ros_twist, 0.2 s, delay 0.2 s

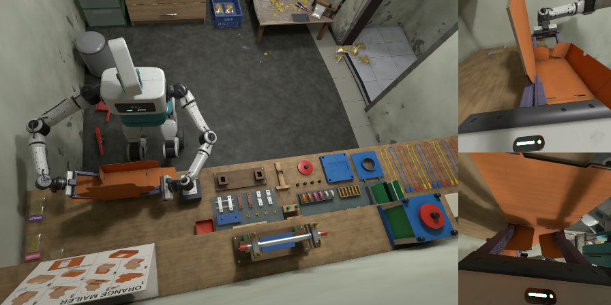R 516 -231 790, -2 81 -59, -100 -3 0, 112. L 583 11 824, 4 -94 -34, -100 -6 2, 3. Base. Camera 969 290 2326, -37 13 -92, 10 99 10

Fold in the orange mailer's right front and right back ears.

right_twist: {linear: {x: -0.001, y: 0.094, z: -0.004}, angular: {x: -0.01, y: 0.00, z: 0.04}}
right_gripper: {position: 0.128}
left_twist: {linear: {x: 0.000, y: 0.000, z: 0.000}, angular: {x: 0.00, y: 0.00, z: 0.00}}
left_gripper: {position: 0.000}
cmd_vel: {linear: {x: 0.000, y: 0.000}, angular: {z: 0.00}}
